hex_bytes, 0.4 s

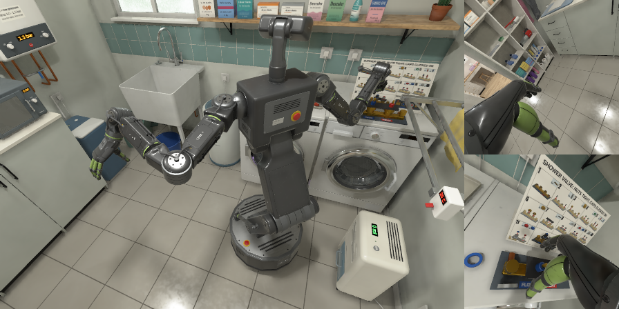R 804 706 1232, -2 100 -1, 67 2 74, 91, tips 15 -7 124, 24 99 126, 6 98 126, -10 40 66, -21 39 60. L -511 616 613, 1 100 1, 80 -1 60, 96, tips 15 12 123, 21 -106 124, 4 -106 125, -13 -107 122, -28 -104 102. Base. Camera 1700, -4 68 73, 100 5 0

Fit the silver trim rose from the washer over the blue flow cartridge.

86371D80777581860A5947FC82E8047FE7358007FF754802800800800800800800800800800800800800000800800800800800800800800800800800800800800800800800800
